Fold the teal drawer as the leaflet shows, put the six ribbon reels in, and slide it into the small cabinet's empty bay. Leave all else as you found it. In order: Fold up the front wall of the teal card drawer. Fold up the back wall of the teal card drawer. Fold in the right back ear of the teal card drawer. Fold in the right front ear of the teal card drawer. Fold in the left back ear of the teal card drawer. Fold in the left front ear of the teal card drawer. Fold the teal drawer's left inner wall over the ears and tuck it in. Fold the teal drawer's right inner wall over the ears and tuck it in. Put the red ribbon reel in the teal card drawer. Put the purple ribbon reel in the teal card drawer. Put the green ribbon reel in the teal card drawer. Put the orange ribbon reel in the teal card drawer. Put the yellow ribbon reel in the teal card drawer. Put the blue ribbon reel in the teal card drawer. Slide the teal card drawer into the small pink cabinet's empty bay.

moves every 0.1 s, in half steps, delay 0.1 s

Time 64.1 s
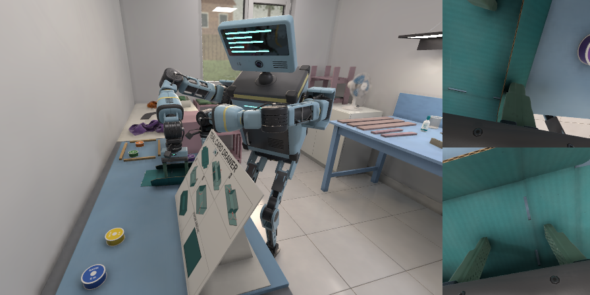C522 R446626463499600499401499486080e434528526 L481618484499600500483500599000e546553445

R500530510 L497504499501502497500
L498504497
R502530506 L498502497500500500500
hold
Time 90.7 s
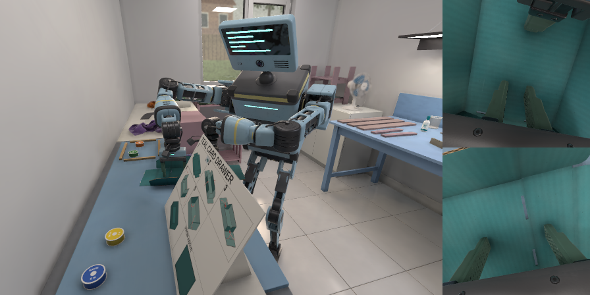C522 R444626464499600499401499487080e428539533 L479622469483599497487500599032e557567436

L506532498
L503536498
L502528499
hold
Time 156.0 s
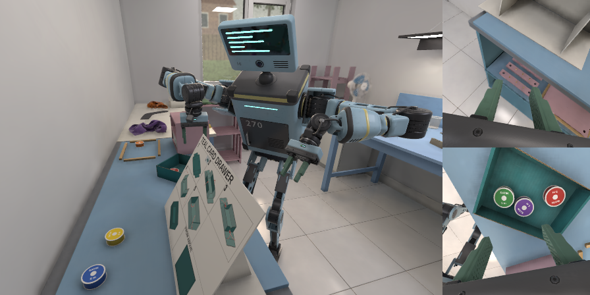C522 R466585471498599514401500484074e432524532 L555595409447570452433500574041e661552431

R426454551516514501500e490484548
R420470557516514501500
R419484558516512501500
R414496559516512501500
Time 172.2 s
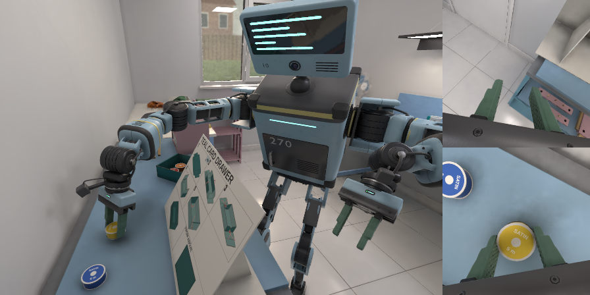C522 R419618373486597478417500556050e452552457 L568595341445570455436499577041e674552357

R535476596503478498500
R540478598503474498500e470476603
R542476598503474498500
R547476598503474498500
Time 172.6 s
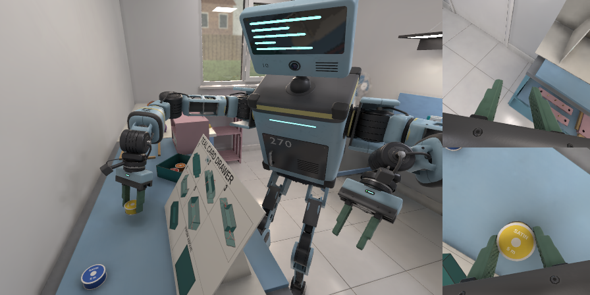C522 R427613393489597478410500543050e443546480 L568595341445570455436499577041e674552357

R548478596504472499500
R551480594504472499500
R555482592503472498500e506500591
R558486589503474498500e510502586
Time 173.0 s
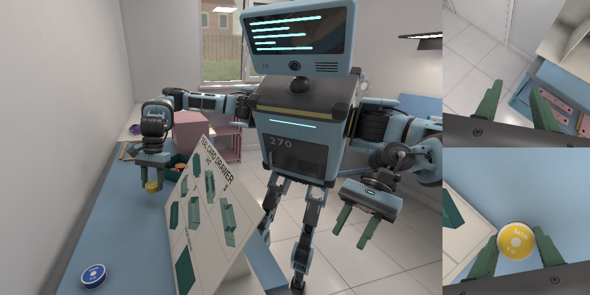C522 R439607416495597478402499522050e442545508 L568595341445570455436499577041e674552357

R562490588506474498500
R567494588504472499500
R570498585504472499500
R571500580504474499500
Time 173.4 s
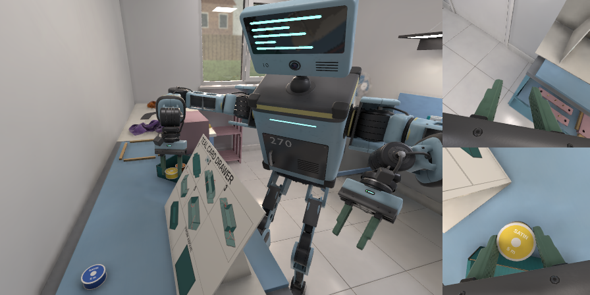C522 R451605433499598480400499504050e444548521 L568595341445570455436500577041e674552357

R567502572504476499500
R555504559504480499500
R539506541503486498500
R521504521502492499500
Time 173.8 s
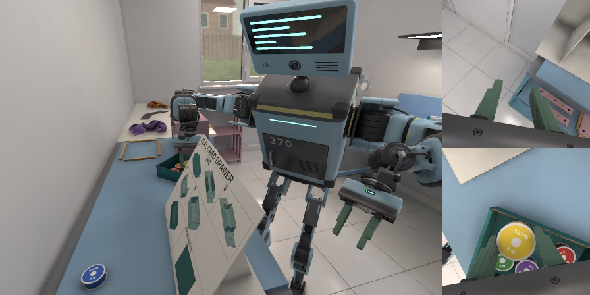C522 R466606450502598482401499485050e450552536 L568595341445570455436500577041e674552357

hold
hold
hold
hold
hold
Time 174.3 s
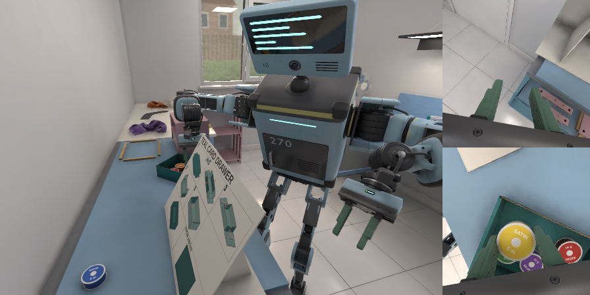C522 R468606451503598483401500483050e450552536 L568595341445570455436500577041e674552357

R498500501
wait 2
R500514503
R499530506
R499546506
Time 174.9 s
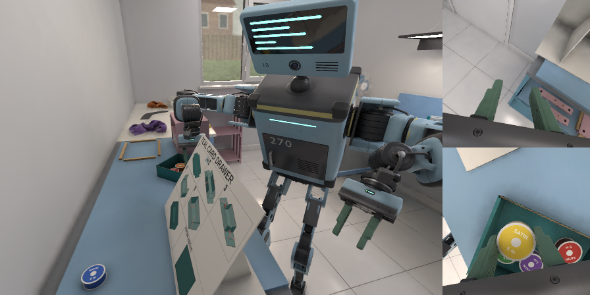C522 R468607452503599483401500483050e450553537 L568595341445570455436500577041e674552357

R500556503
R500550500
R502540499
R500530500
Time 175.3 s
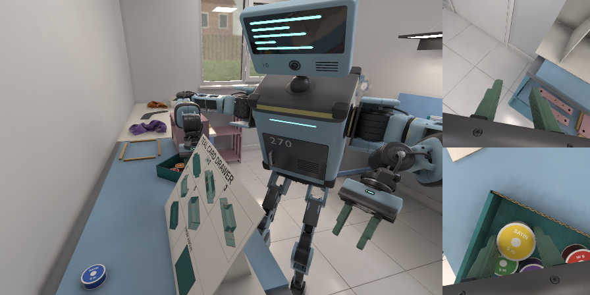C522 R468619452503599483402500483050e450555536 L568595341445570455436500577041e674552357

R500524500500500500508
R500514500
hold
hold
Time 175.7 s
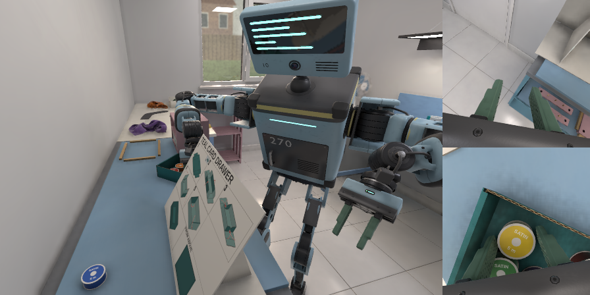C522 R468624452503599483402500483058e450555536 L568595341445570455436500577041e674552357

R500496500
R500480500
R497460500
R483440498500504500500
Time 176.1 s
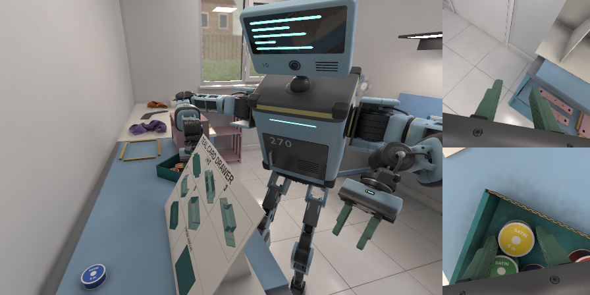C522 R467621452503599483402500483058e450555536 L568595341445570455436500577041e674552357

R465426494499508498508
R444430480497516500500
R431446462494524499515
R422462447494528499500
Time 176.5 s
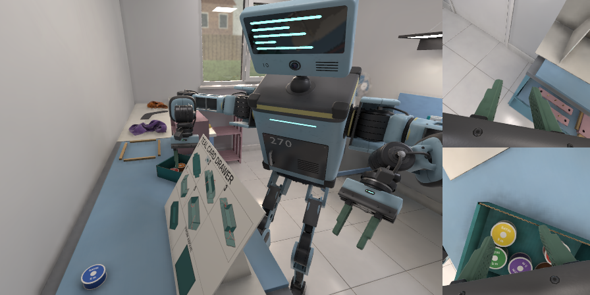C522 R458606449501598481400500492072e450553537 L568595341445570455436500577041e674552357

R418476439493528500506e479476453 Le499500498
R419490436494528502500
R416500436494530502500
R417512437494530502500
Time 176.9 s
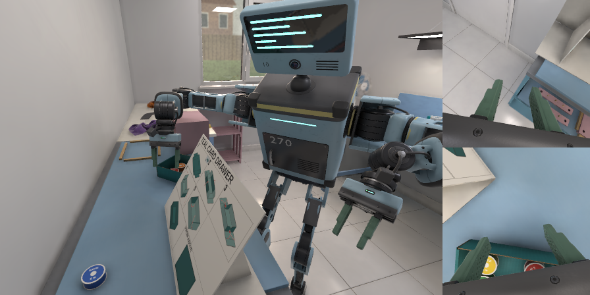C522 R440601436497597477401500514079e446549528 L568595341445570455436500577041e674552357

R416516436494528502500e485486441 Le502500499
R415524441494528502500e487486440
R413528448494528505500
R414534460494528505500
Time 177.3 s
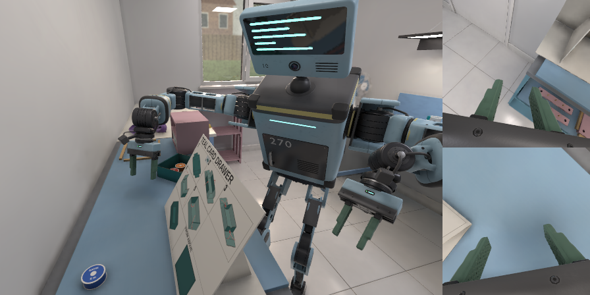C522 R421605423491596474406501535079e443546514 L568595341445570455436500577041e674552357

R418538472495526504500
R436532486495520504500
R456522496497514502500
R477512500
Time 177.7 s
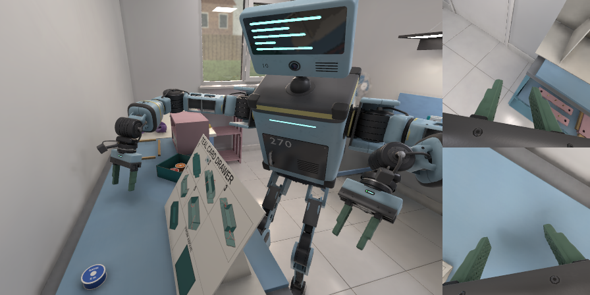C522 R405611418484595473414500551079e441548505 L568595341445570455436500577041e674552357

hold
hold
hold
B500500504
B500500516
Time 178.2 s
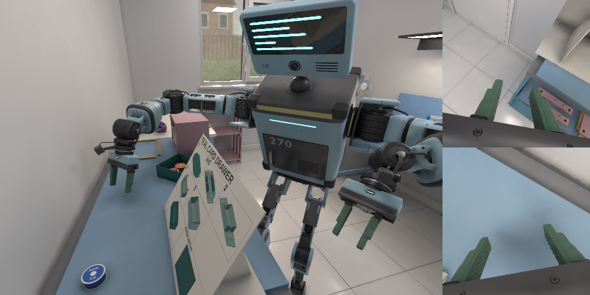C522 R404612417483595473415500552079e441548503 L568595341445570455436500577041e675552358

B500499533
B500499548
B499500559
B499500565
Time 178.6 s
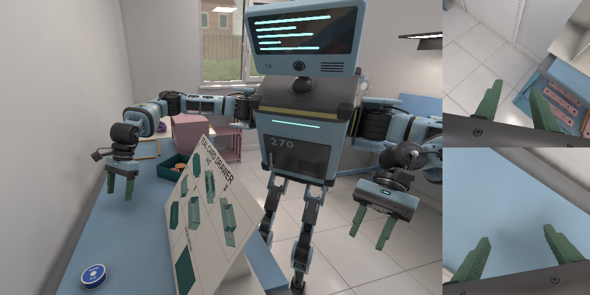C522 R411612397487595471409500542079e439548483 L583595340451570449428500569041e690552371

B500500565
B500500561
B500500551
B500500538
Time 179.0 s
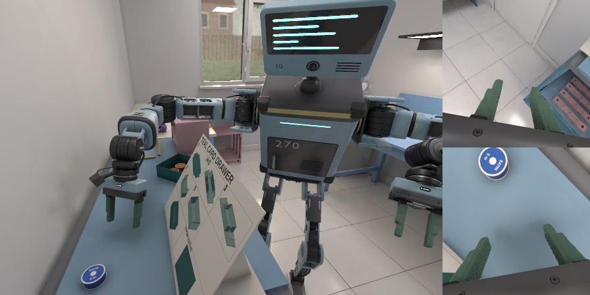C522 R428612368492595469403500526079e440548461 L608595342460570441417499556041e705552388

B500500521
hold
hold
R488498489498504501500 B500500500
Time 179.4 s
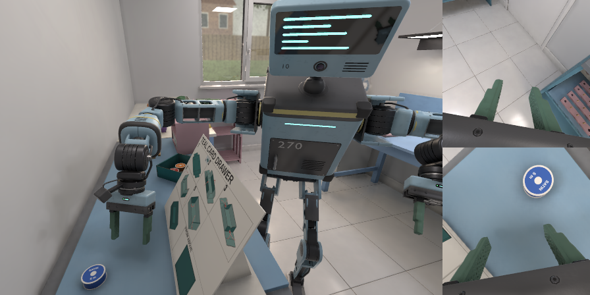C522 R437612357494595469402500518079e441548450 L618595344465570438413499549041e711552397

R477494473498510501500
R465492458498516501500
R454492449496520501500
R449490448494520502500
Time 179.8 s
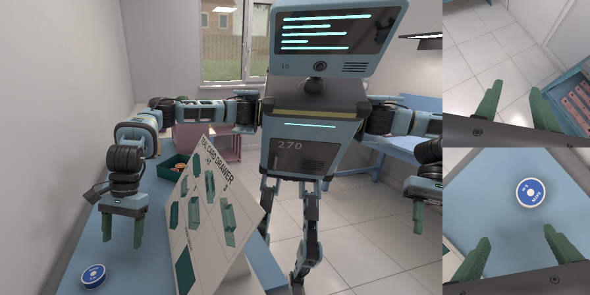C522 R432611351491594468403500525079e443548445 L618595344465570438413500549041e711552397

R450490450494520502500
R461492459496516501500
R475494472496512501500
R486496487
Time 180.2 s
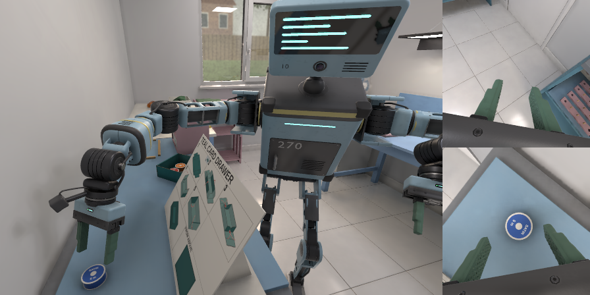C522 R422609341486593466408501539079e448549434 L618595344465570438413500549041e711552397

hold
R499500498
hold
hold
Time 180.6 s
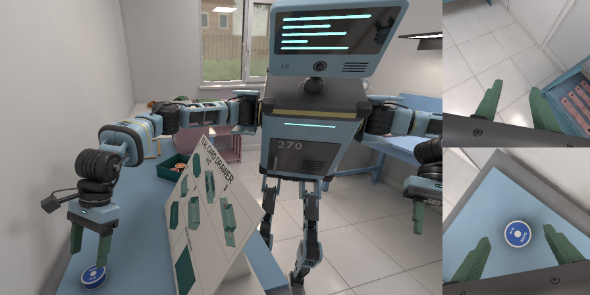C522 R420609339485593466409501541079e449550432 L618595344465570438413500549041e711552397

hold
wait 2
R502498499
hold
R500500500
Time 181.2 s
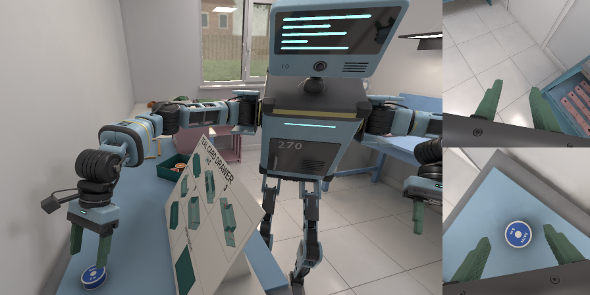C522 R420609339485593466409500541079e449550432 L618595344465570438413500549041e711552397

hold
hold
R500518500500500500494
R500538500500500500490
R499552498
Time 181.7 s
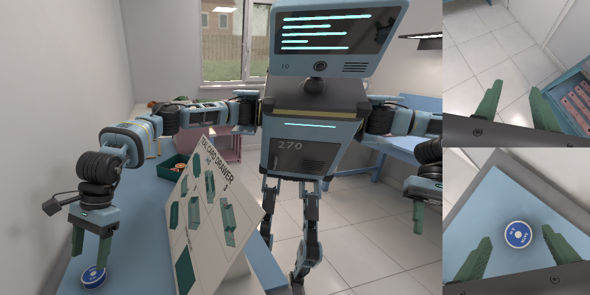C522 R420611339485593466409500541069e449550432 L618595344465570438413500549041e711552397

R500556500
R500550500
R498538501
R500520500
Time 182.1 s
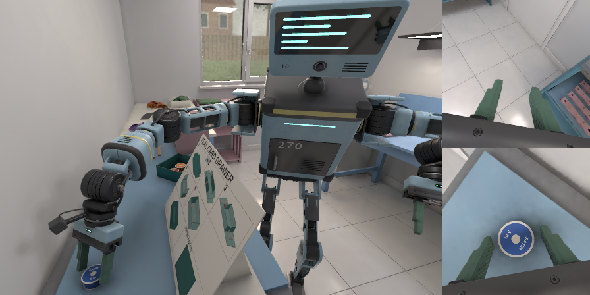C522 R420624339485593466409500541069e450556430 L618595344465570438413500549041e711552397

hold
hold
R500500500500500500479
hold
hold
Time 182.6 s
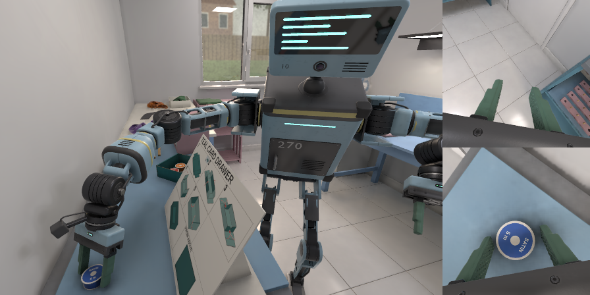C522 R420624339485593466409500541056e451557430 L618595344465570438413500549041e711552397

hold
R500498500
R500482500500500500497
R504462501
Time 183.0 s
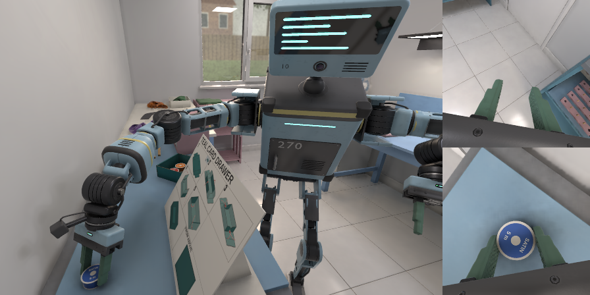C522 R420624339485593466409500541050e451557430 L618595344465570438413500549041e711552397

R521446502500498500500e492464515
R543444504500492500500
R564462506500480500500
R579484506500470500500
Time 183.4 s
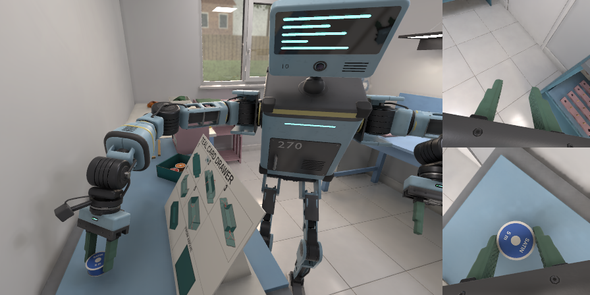C522 R429612340487593464406500534050e448549435 L618595344465570438413500549041e711552397

R585496506500466500500
R581502507500466500500
R568502505502472499500
R547502503502482499500
